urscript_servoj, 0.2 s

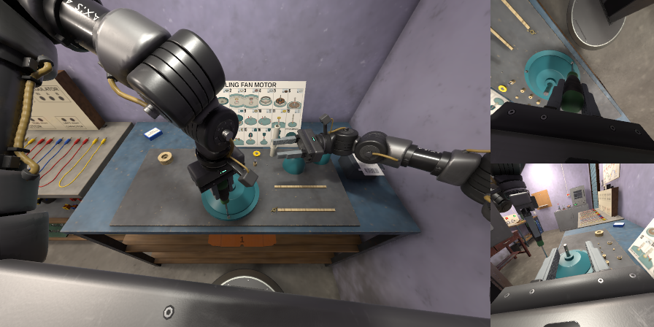R joints 78 43 -99 98 0 45 -108, 510 -62 217, -18 98 -6, 98 19 0, 50. L joints 123 12 -99 136 -65 21 -102, 339 88 219, 0 0 -100, -67 74 0, 29. Torso joints 695. Base. Head 6 50. Camera 127 8 587, 64 6 -77, 10 -100 0
servoj([1.3699, 0.7569, -1.7211, 1.7103, -0.0078, 0.7821, -1.8935]) # right
rq_move(138) # right
servoj([2.1461, 0.2135, -1.7296, 2.3800, -1.1341, 0.3608, -1.7716]) # left
rq_move(188) # left
set_torso([0.695])
set_base([0.000, 0.000, 0.0000])
set_head([0.0991, 0.8716])

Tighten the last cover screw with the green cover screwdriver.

servoj([1.3708, 0.7570, -1.7207, 1.7114, -0.0082, 0.7812, -1.8925]) # right
servoj([2.1543, 0.2147, -1.7355, 2.3865, -1.1231, 0.3622, -1.2079]) # left
rq_move(255) # left
set_base([0.000, 0.000, 0.0001])
